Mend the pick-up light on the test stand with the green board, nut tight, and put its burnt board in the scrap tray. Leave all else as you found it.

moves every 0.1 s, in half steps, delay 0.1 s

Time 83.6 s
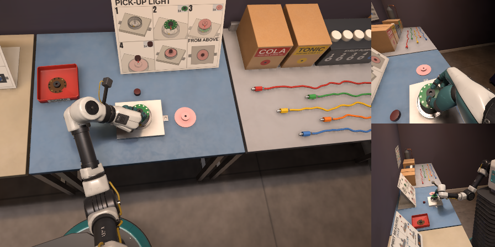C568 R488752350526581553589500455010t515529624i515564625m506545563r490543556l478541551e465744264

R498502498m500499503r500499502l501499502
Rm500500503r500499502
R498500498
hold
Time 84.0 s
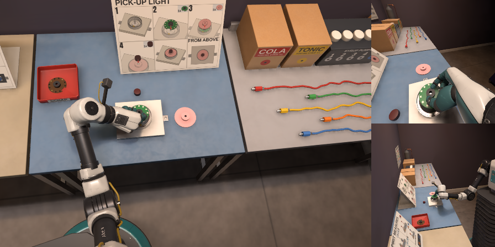C568 R488753350526581552589500455010t515529624i516564625m506544566r490542558l479541553e465744264

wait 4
R500496498
hold
R500498498
hold
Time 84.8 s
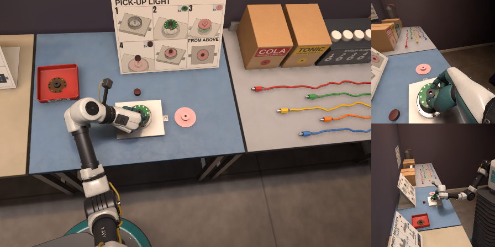C568 R488753350526581552589500455010t515529624i516564625m506544566r490542558l479540553e465745264

hold
hold
R496500497
R496504499500498500500
R498506500
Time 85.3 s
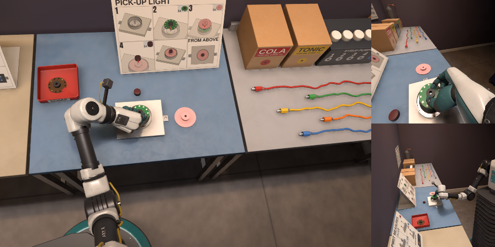C568 R488754350526581552589500455010t515529624i516564625m506544566r490542558l479540553e465745264

R498506498
R499508496500498500500
R498508498
R498506498500498500500t502505499m500500501r500500501l500500501
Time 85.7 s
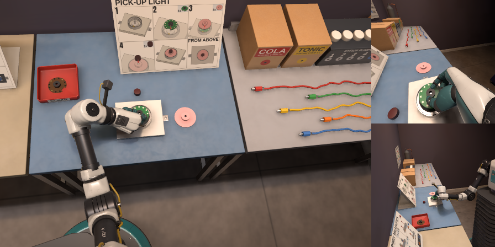C568 R488756350525581553590500456010t515529624i516564625m506544566r490542558l479540553e465745263

R498508498500498500500
R498508498500498500500
R500508498500498500500
R500508498
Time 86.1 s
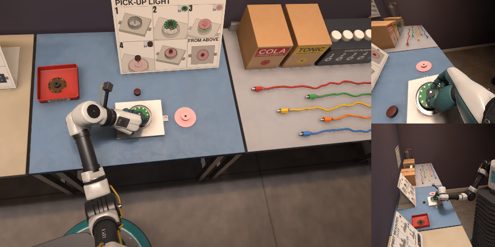C568 R488759350524581553591500458010t516529624i516564625m506544567r490542559l478540554e466746262

R498508498
R498506498
R498506498
R500508498
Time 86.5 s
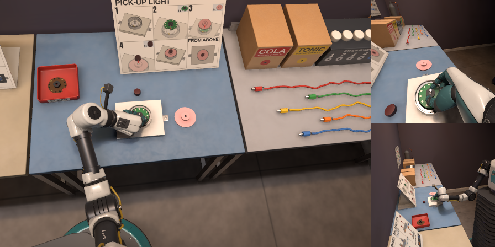C568 R488761350524581553591500458010t516529624i516564625m506544567r490542559l478540554e466747261

R500508498
R498506498
R498506498
R498504498
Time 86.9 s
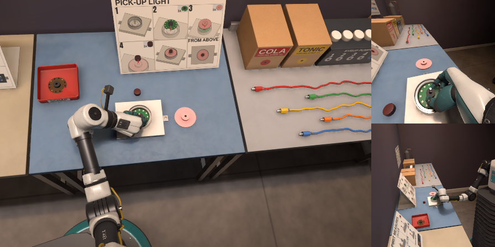C568 R488763350524581553591500458010t516529624i516564625m506544567r490542559l478540554e466747260

Rt499505499
Rt499506499i500494499
Rt499505499i500495499m500500499r500500499
R500500498500498500500
Rt500502500i501498500m500500499r500500499
R500498498500496500500t500499500i500501500m500500501r500500501
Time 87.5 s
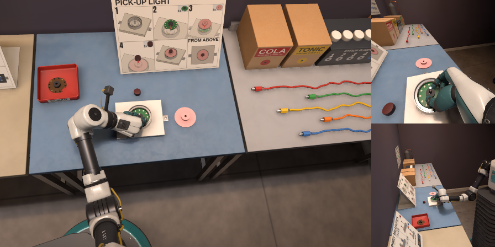C568 R488764350524581553591500459010t516529624i515564625m506544566r490542559l478540554e466747260

R500488498500492500500t500497500i500503500
R500472498500490500500t500495500i500505500
R500456498500484500500t500491500i500510500m500500502r500500502l500500502
R501448496500480500500i500508500m500500502
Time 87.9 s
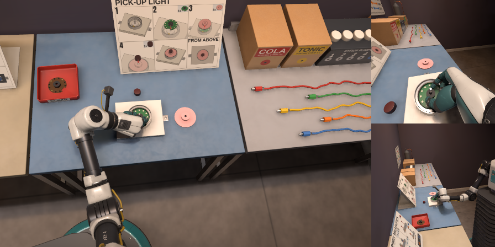C568 R488762350521581554593500463015t516526624i516567626m506544567r490542560l478540554e467748259

R515454497500482500500t499495500m500500505r500500503
R533468501500484500500m500500505l500500502
R558486504500482500500m500500504r500500502
R580502507500476500500m500500502r500500502
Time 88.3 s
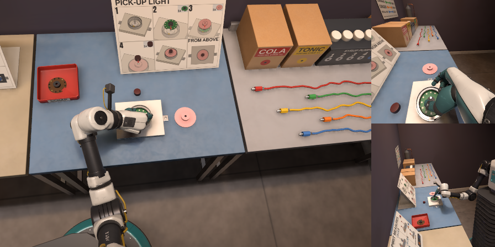C568 R491753351513582556597500477026t515519624i516575626m506544572r490542563l478540556e471749259

R594512508498472500500l501500501
R600516509498468500500m500500501
R600516509500468500500r500499501
R598516508500468498500l500499501
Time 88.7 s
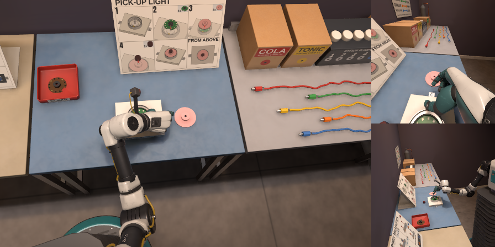C568 R511756353501582557600500497026t515518624i516575626m506544574r490542564l478540558e497751254

R589520506500470498500r500499501
R574528505500476500500r500499501
R551528502500484500500l501500501
R524526501500490500500
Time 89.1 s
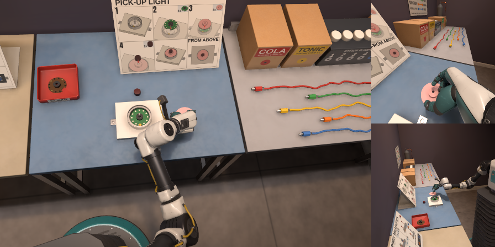C568 R532763355489582555598500520026t515518624i516575626m506544574r490540566l478539559e529740245

R506518499
R502508500500498500500
hold
hold
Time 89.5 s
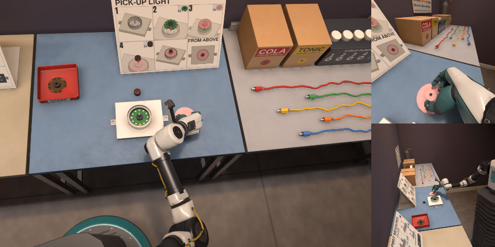C568 R534766356486582555597500524026t515518624i516575626m506544574r490540566l479539559e531740244

R498498498
hold
hold
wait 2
R498498502
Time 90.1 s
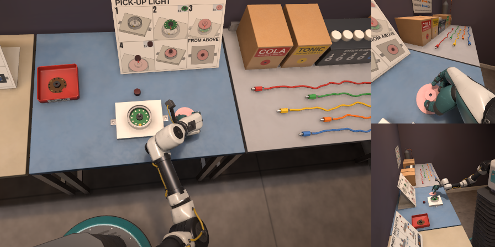C568 R534766355486582555597500524026t515518624i516575626m506544574r490540566l479539559e531740244

hold
hold
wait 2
R498500500
R498504500
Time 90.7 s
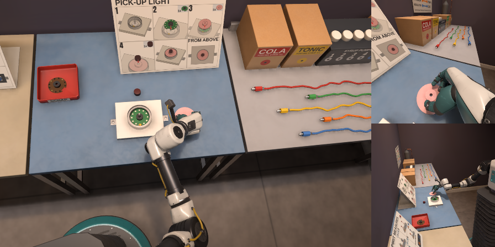C568 R534767356486582555597500524026t515518624i516575626m506544574r490540566l479539559e530740244

R498506500
R498508498
R498508498
R498506498
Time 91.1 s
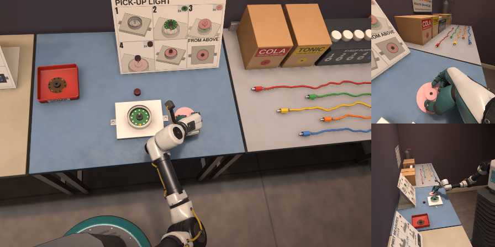C568 R534769356486582555597500524026t515518624i516575626m506544574r490540566l479539559e529741244

R498506500
R498504500
R498496500
hold
hold
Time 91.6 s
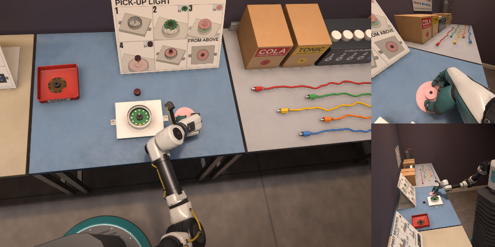C568 R534770356486582555597500524026t515518624i516575626m506544574r490540566l479539559e529742244

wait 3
Rt500501500i500499500
Rt500505500i500495500
hold
Rt500505500i500495500
Rt500504500i500495500
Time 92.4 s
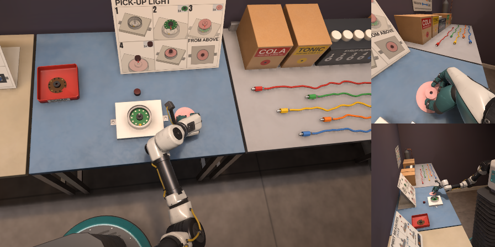C568 R534770356486582555597500524019t515523624i516571626m506544574r490540566l479539559e529742244

Rt499504500i499495500
Rt500502499i500497499
Rt500506498i501493498m500500498r500500498l500500498
Rt501510497i502490497m500500497r500500497
R498492500500496500500m500500497r500500497l500500497
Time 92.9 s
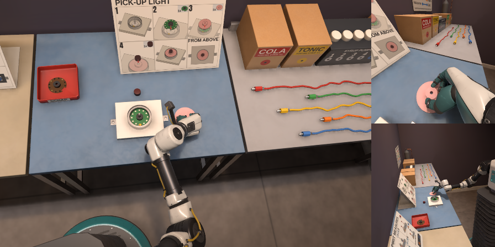C568 R534770356486582555597500524017t515524624i516568625m507544573r490540565l479539558e529742244

R500484500500490500500t501510498i501490498m500500497r500500497
R492462498500484500500m500500497r500500497l501501498
R477438495500476500500t500506499i500494499m500500497r500500497l501501498
R452434494500470500500t500504500i500496499m500500497r500500497l500500498
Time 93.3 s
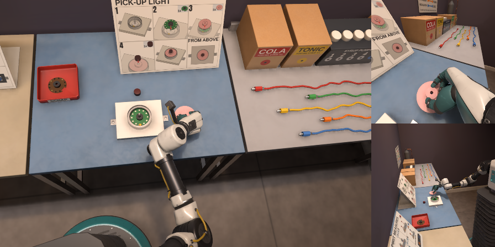C568 R531763356480582553594500535016t515524624i516568625m507544569r490540561l479540555e536736243

R430450491500468500500t500506499i500495499m500500497r500501498l500500498
R416464491500466500500t501505499i500496499
R412474490500464500500r499502499
R414478492500464500500r499501500
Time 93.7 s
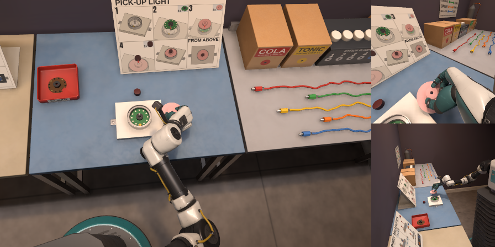C568 R514755353467583546582500558017t515524624i515569625m507544566r490541559l479540553e537736243

R414478492500464500500m500500501
R414480492500466500500
R418482493500470500500
R432488494500478500500
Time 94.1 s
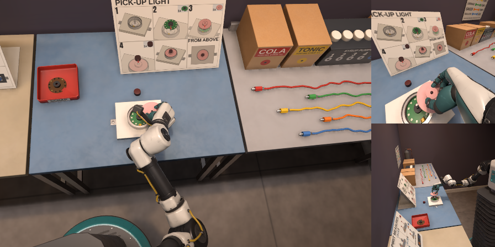C568 R496751351457583537565500576017t515524624i515569625m507544567r490541559l479540553e527743244

R452498496500484500500
R472502496
R488504498500496502500
hold
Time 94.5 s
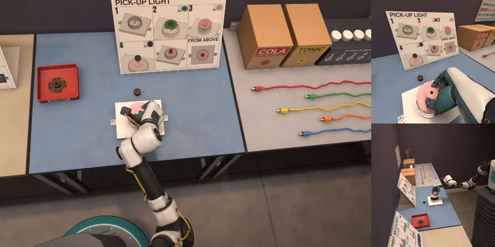C568 R489752351454583533559500581017t515524624i515569625m507544567r490541559l479540553e521746245

R500500498
R498500498
R498500500
R498500500
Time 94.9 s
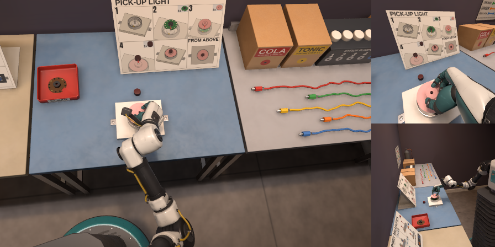C568 R489753351454583533559500581017t515524624i515569625m507544567r490541559l479540553e521746244

Rt500504499l500500501
hold
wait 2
R496500499
R494502501
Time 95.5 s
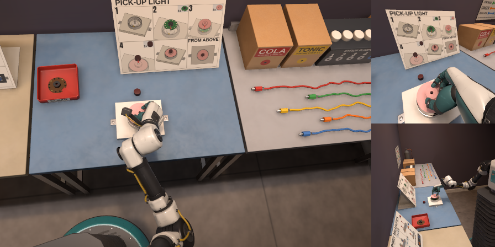C568 R489753351454583533559500581017t515524624i515569625m507544567r490541559l478540554e521746244

R494506501
R496508499
R498508498
R498508498
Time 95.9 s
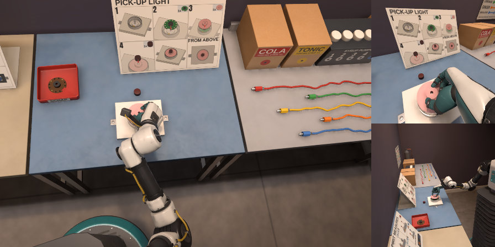C568 R488755351454582533559500581017t515524624i515569625m507544567r490541559l478540554e519747244

R498508500
R498508500
R498506498
R498506498
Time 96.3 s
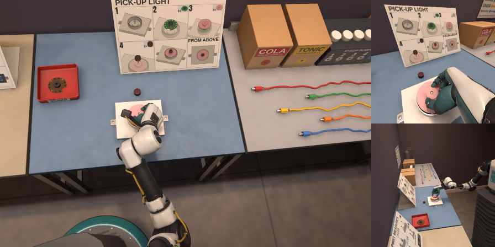C568 R488757351454583533559500581017t515524624i515569625m507544567r490541559l478540554e519748243

R498508498t499504500i501495499
R498508498
R498508500
R496508499
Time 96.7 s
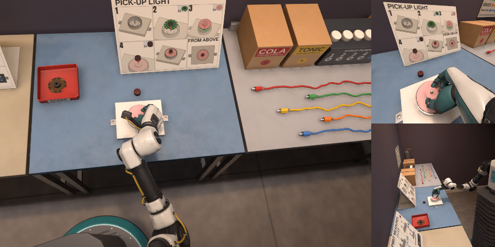C568 R489760351454583533559500581017t514524624i515569625m507544567r490541559l478540554e518748242

hold
Rt500505499
R498496500t501507499i501493499m500500499l501500499
Rm500500498r500501499
Ri500492499r500501498l500501498
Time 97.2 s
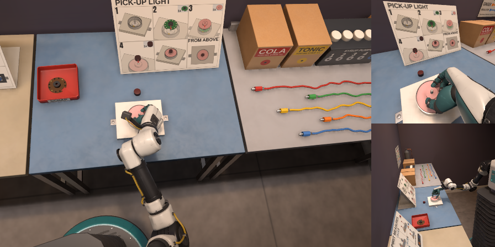C568 R488760351454583533559500581017t515525624i516569625m507544566r490541559l478540554e518749242

Ri500492498
hold
R498498498
Rt500504499i501496499
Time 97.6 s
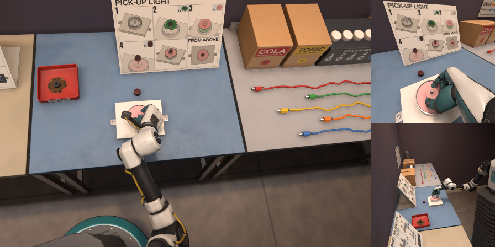C568 R488760351454583533559500581016t515524624i515568625m507544565r490542557l478541552e518749242

R498498498500498500500t500501500i500499500
R498492498500494498500t500498500i500502500
R498484500497490493500t500496500i500504500
R498474502492484488500t500493500i500506500m500500502r500500502l500500501
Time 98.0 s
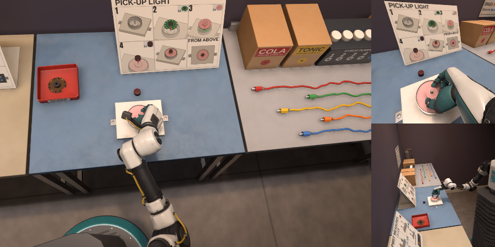C568 R488760351454583532557500582018t515524625i515570625m507544565r490542557l478541552e519748242

R495466503491478484500t500495500m500499505r500499504l500500503
R494466509492476482500t500498500m500500506l501498505
R495472522491480484500m500500506r500500504l500499503
R495482536493482484500m500500504r500501503
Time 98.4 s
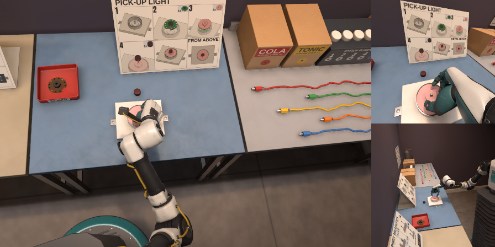C568 R488754352459589521544500590026t515518624i515575625m507543569r490541561l478541555e520745249

R490496547494480482500r500500502l500500502
R489506553494478480500m500500502r500500502
R489508553494476478500
R490510549494476478500r500499501l501500501
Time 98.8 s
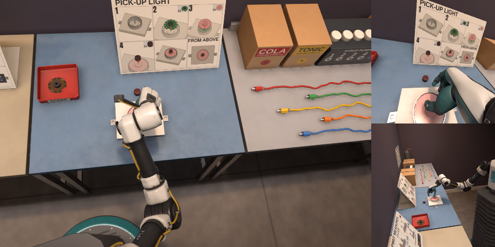C568 R487754361469594510530500595026t515518624i515576625m507543574r490542564l478540558e510744261

R490510547496476479500r500499501
R491512545499476477500
R491516545499476477500r500499501l500499501
R489520543498476479500
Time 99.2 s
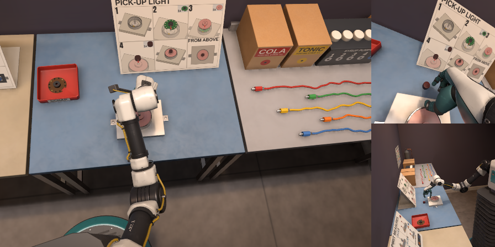C568 R486758373486599501510500600026t515518624i515576625m507543574r490541565l479540559e496738275

R490524537500480482500
R493524525503484484500
R496520511502490490500
R497514504501494494500
